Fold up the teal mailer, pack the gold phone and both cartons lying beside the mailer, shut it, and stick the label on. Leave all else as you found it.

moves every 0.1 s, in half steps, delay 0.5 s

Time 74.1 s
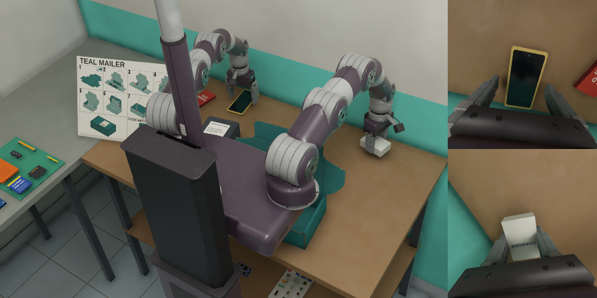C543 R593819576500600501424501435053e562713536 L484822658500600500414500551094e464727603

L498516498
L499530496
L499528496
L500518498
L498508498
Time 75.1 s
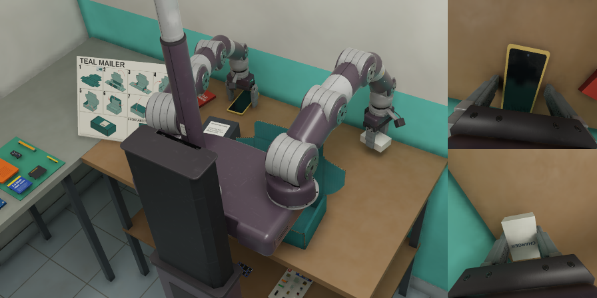C543 R593816576500600500424500435053e562710536 L483828659500600500414500551094e463734603

L498478498500500500490
L498436498500500500490
L498422498
L499452496
hold
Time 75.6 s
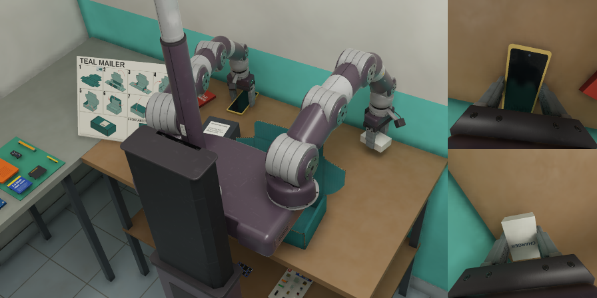C543 R593816576500600500424500435053e562710536 L483828659500600500414500551069e463735603

hold
hold
hold
hold
L499494496
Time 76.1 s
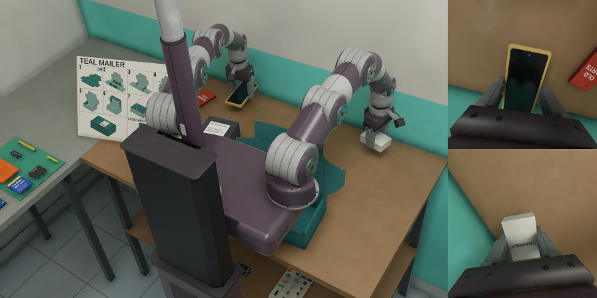C543 R593816576500600500424500435053e562710536 L483817659500600500414500551069e463723603

hold
hold
hold
R520478484 L503464474
R541458470 L508432451
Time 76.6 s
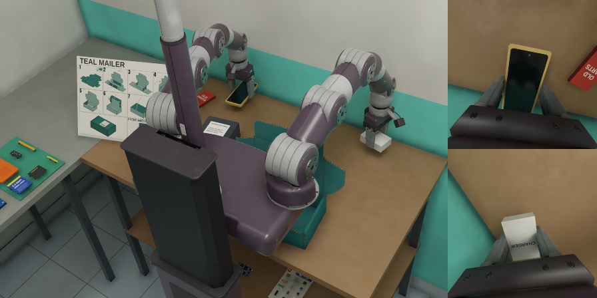C543 R593816576500600500424500435053e562710536 L483817659500600500414500551069e463723603

R551448462 L511416437
R551450460 L510422441
R551450464 L506452462
R543454468 L501484486
R526472481
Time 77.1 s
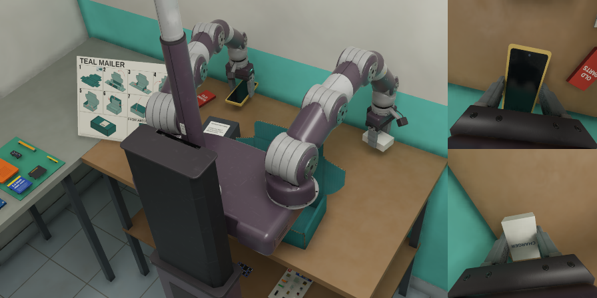C543 R597811574500600500424500435053e564707533 L484810654500600501414500551069e464711601

hold
hold
R498496498
hold
L498496498 B495499500
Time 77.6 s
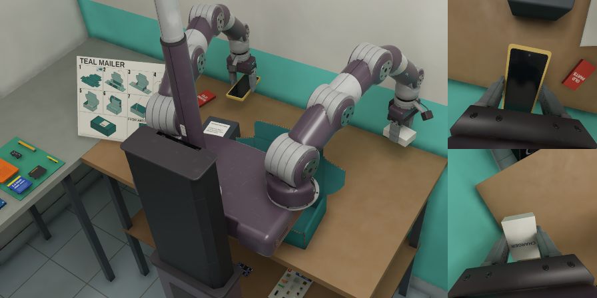C543 R609800565500600501424500435053e568701526 L486800646500600500414500551069e465699596

B486496501
B476493503
B466490504
B458488505
B451486506
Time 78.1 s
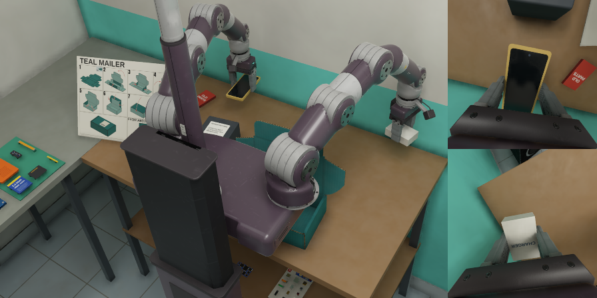C543 R609800565500600500424500435053e569701526 L486800646500600500414500551069e465699596

B444484506
B440483506
B437482507
B436482507
B436482507
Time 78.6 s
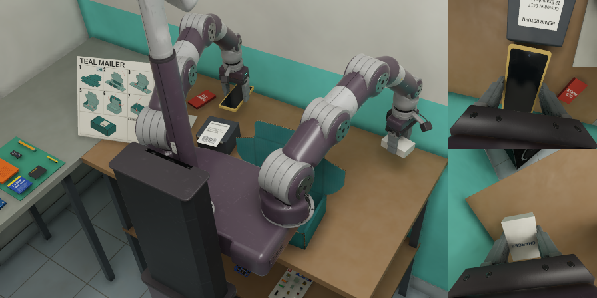C543 R602800550500600500425500434053e563700512 L478800629500600500413500550069e459698582

B437482507
B441483507
B446484506
B453486505
B460489504
